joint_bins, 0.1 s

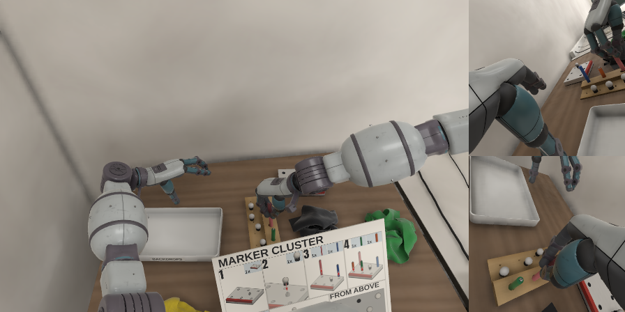R joints 93 33 -110 104 38 -44 61, 657 21 92, 0 0 -100, 82 57 0, 0, tips 22 53 152, 31 68 153, 5 67 154. L joints 55 26 -16 54 96 -77 -83, 824 250 121, 16 -47 -87, -27 83 -49, 119, tips 21 14 152, 30 -130 154, 6 -130 154. Torso joints 531. Base. Camera 28 240 931, 73 -14 -66, -24 -97 -6

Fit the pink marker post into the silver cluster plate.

129 128 128 129 129 127 128 0 128 128 128 128 128 128 128 128 128 128 128 128 128 128 128 128 255 128 128 128 128 128 128 128 128 128 128 128 128 128
